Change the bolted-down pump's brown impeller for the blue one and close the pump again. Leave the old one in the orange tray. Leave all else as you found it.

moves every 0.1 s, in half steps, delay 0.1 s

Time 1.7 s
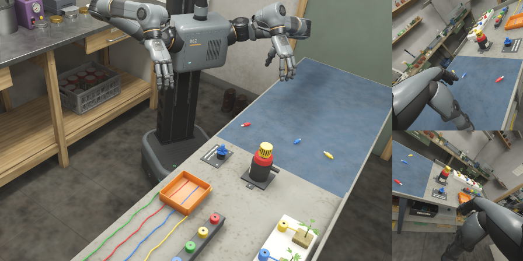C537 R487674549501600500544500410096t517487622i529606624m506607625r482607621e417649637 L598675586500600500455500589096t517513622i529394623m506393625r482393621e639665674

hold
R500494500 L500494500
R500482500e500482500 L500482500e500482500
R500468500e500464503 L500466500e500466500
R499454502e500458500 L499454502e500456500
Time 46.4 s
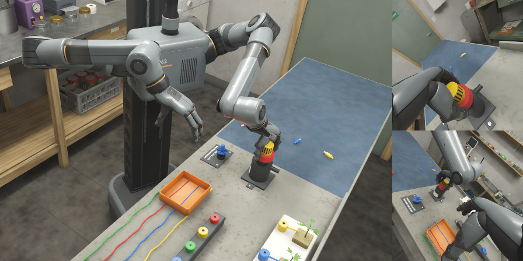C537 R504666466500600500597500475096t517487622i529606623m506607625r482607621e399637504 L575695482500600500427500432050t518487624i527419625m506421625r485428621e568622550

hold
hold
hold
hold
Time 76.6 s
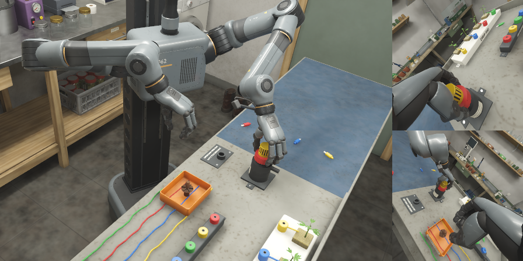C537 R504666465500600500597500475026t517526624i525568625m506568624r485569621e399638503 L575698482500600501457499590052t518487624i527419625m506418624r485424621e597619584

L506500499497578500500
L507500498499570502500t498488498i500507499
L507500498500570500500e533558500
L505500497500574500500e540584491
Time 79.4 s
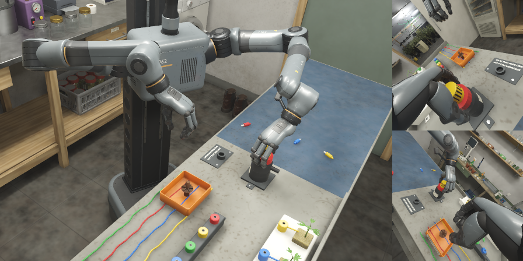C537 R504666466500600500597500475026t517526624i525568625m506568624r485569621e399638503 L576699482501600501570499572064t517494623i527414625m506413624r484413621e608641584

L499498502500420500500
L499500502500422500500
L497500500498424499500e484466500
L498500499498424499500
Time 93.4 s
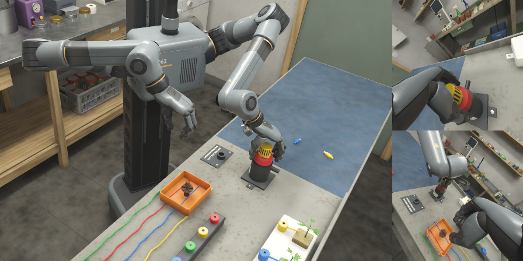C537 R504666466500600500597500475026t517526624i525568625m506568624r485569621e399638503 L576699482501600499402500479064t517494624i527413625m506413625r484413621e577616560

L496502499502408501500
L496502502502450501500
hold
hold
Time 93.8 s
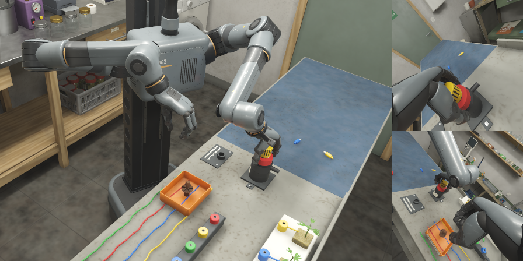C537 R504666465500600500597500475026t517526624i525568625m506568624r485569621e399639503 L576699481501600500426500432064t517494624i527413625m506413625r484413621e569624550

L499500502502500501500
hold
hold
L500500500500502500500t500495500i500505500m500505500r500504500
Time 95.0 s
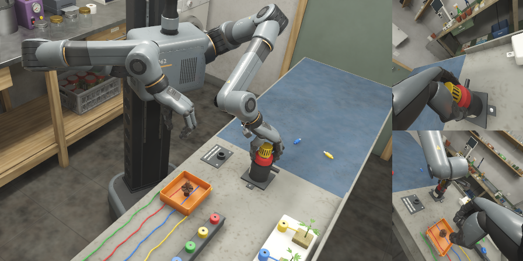C537 R504666466500600500597500475026t517526624i525568625m506568624r485569621e399638503 L575700481500600501400500498051t516485623i527419624m506417624r484420621e576617559

L503498500499608502500i499517498
L503498500499608502500t503471494m500511499
L503500500499610502500e565514579
L503500500499610502500
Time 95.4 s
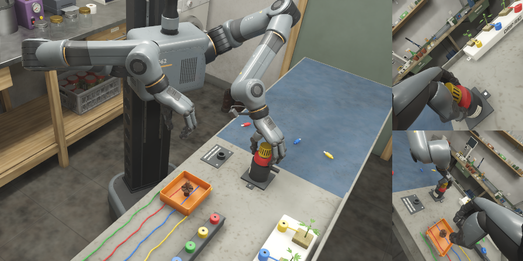C537 R504666466500600500597500475026t517526624i525568625m506568624r485569621e399638503 L575700482500600501430499571050t516486624i527420625m506418625r485425621e589615575

L503500500499606502500
L504500498499588502500e527516537
L505498497499568502500
L504498495499554502500
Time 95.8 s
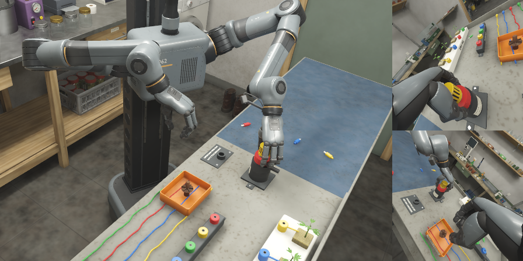C537 R504666466500600500597500475026t517526624i525568625m506568624r485569621e399638503 L575700482500600500494500600050t517486624i527420625m506418625r485425621e598619587

L504498495499548502500
L504498495499546502500
L504500495500546500500
L502498494500546500500
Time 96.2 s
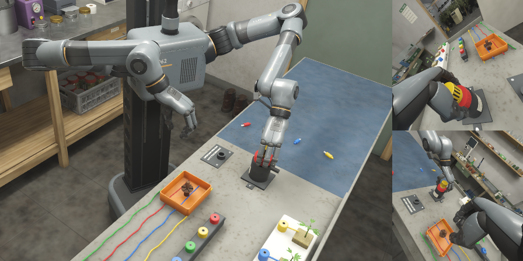C537 R504666466500600500597500475026t517526624i525568625m506568624r485569621e399638503 L575700482500600500531500595050t519487624i527420625m506419625r485425621e602623588

L502498494500546503500
L501500496500546503500t499470493m500509498e512538482
L501500496500548500500
L498500496500548500500
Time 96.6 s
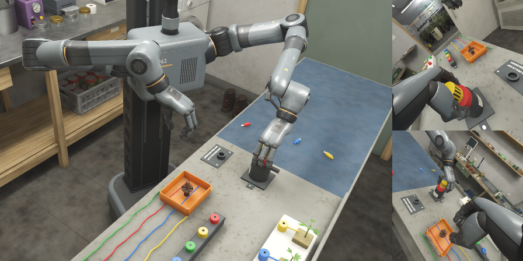C537 R504666466500600500597500475026t517526624i525568625m506568624r485569621e399638503 L576700482501600500561500580050t522487624i527420625m506420625r485425621e605632586

L498500496500546503500t494470493m500508498
L500500500500488500500
L502500497t490470493
hold
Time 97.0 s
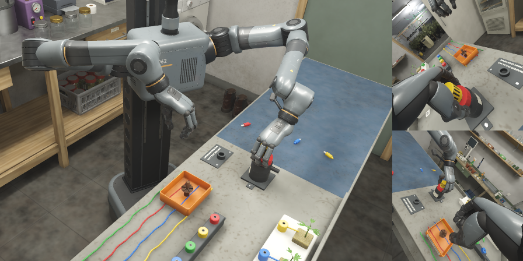C537 R504666466500600500597500475026t517526624i525568625m506568624r485569621e399638503 L575700483501600500570499571049t523486624i527420625m506419625r485425621e606635584

hold
hold
L504500495500498500500t497482497i500509499m500506499e496492499
L502500497500496500500t499497500i500502500m500501500
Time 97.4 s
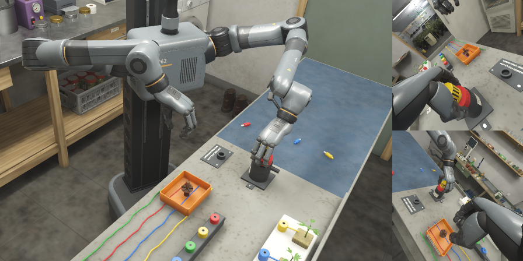C537 R504665466500600500597500475026t517526624i525568625m506568624r485569621e399638503 L575700483501600499566500575050t518486624i527420625m506418625r485425621e606634585

L502500497502496501500t500501500i500499500m500499500r500499500
L504500498502496501500t500501500i500498500m500499500r500498500
L504500498502494501500t500501500i500498500m500498500r500497500
L502496497500494500500t500502500i500498500m500497500r500497500
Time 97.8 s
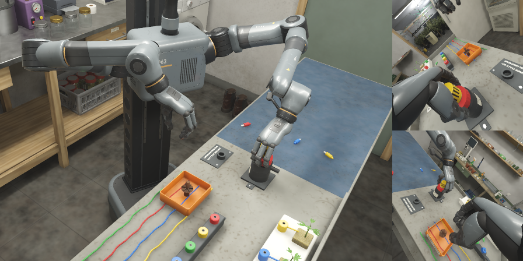C537 R504666465500600500597500475026t517526624i525568625m506568624r485569621e399639503 L575700483501600499564500577054t519488624i527418625m506416625r485424621e606633586

L502472497500496500500t499509500i501493500m500493500r499490500
L502446497t498514499i501488500m500488500r499484500
L502426494t498516499i501485500m500485500r498481500
L504418495i501489500m500488500r499486499e490476503
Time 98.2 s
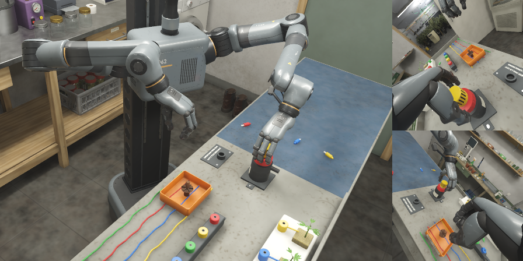C537 R504666465500600500597500475026t517526624i525568625m506568624r485569621e399639503 L576692482501600499562500578074t518499624i528408625m506407625r484411622e605631586

L509416507500492500500t500506500m500495499e491470518
L517422524500482500500e496470537
L527442547502474501500m500501500r500499500e503478564
L535460566502468501500e505484581
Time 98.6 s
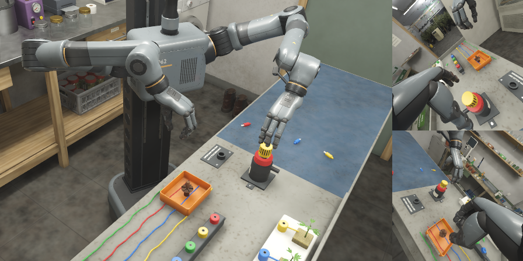C537 R504666465500600500597500475026t517526624i525568625m506568624r485569621e399638503 L579675485501600499555500584091t517507623i528400625m506399624r483400621e604626591

L538470571500466500500
L537472570500466500500t500499500
L533474565502466501500
L531476558503468500500
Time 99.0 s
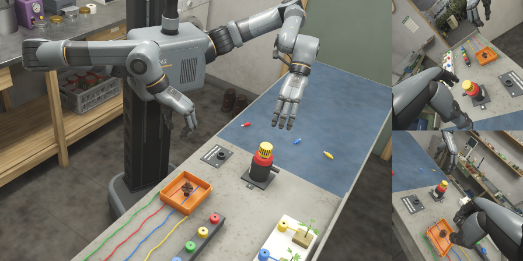C537 R504666466500600500597500475026t517526624i525568625m506568624r485569621e400638503 L586668500501600500532500595090t517507623i528400625m506400625r483400621e605624609

L524480547501476498500
L518486535500482500500
L511494519
L503498505
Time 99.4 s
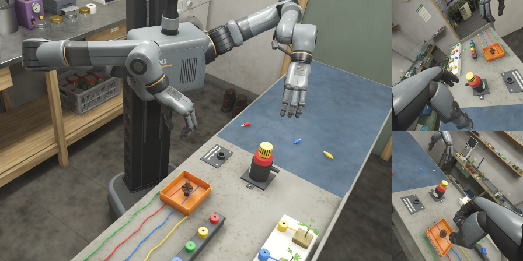C537 R504666466500600500597500475026t517526624i525568625m506568624r485569621e399638503 L591665510501600500515500599090t517506623i528400625m506400625r483400621e604627621

L500500500501500498500
hold
hold
hold
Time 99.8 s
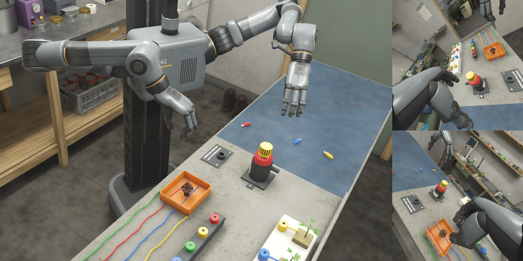C537 R504666465500600500597500475026t517526624i525568625m506568624r485569621e399638503 L591665510501600500515500599090t517506623i528400625m506400625r483400621e604627622

hold
hold
hold
L502498501
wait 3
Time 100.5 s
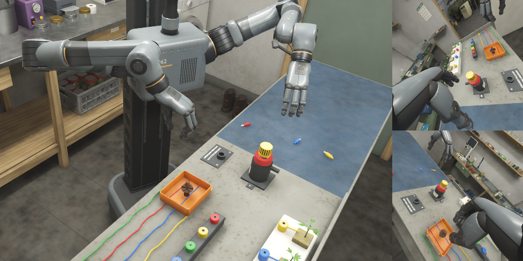C537 R504666466500600500597500475026t517526624i525568625m506568624r485569621e399638503 L592664510501600500515500599090t517506623i528400625m506400625r483400621e604627622

hold
hold
hold
hold
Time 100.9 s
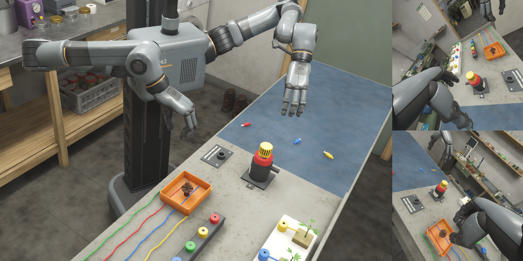C537 R504666465500600500597500475026t517526624i525568625m506568624r485569621e399638503 L592664510501600500515500599090t517506623i528400625m506400625r483400621e604627622

hold
hold
hold
hold
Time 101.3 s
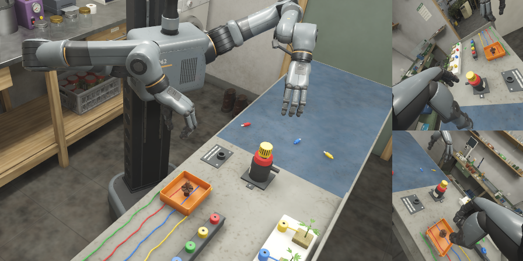C537 R504666466500600500597500475026t517526624i525568625m506568624r485569621e399638503 L592664510501600500515500599090t517506623i528400625m506400625r483400621e604627622

done
